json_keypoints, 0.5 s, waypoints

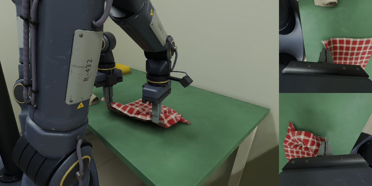R 366 -149 67, 5 1 -100, -91 -42 -5, 2. L 295 62 67, 4 0 -100, 100 9 4, 2. Base. Camera 39 -515 340, 54 76 -36, 82 -57 3
{"right": {"points": [360.8, -149.6, 186.7, 376.6, -144.0, 67.3, 356.3, -153.4, 66.3]}, "left": {"points": [290.7, 61.5, 186.6, 306.4, 62.5, 67.1, 284.0, 60.6, 66.3]}, "base": [0.0, 0.0, 0.000]}

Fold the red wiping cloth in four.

{"right": {"points": [403.0, -160.4, 272.6, 429.1, -156.4, 155.1, 409.7, -160.5, 152.4]}, "left": {"points": [362.5, 66.9, 272.2, 388.2, 69.4, 154.6, 368.5, 67.7, 152.0]}, "base": [-0.1, 0.2, 0.000]}
